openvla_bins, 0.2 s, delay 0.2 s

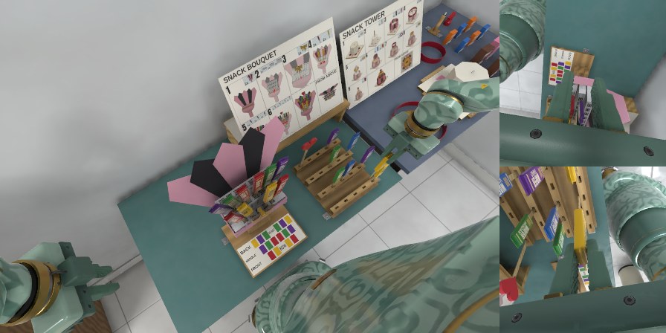R 383 -27 729, -12 52 84, 56 73 -38, 12. L -240 191 442, 19 31 93, -57 -74 37, 22. Base. Camera 905, -5 -43 -90

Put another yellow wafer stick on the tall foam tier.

95 121 112 130 130 127 24 128 128 128 128 128 128 50 128 128 128
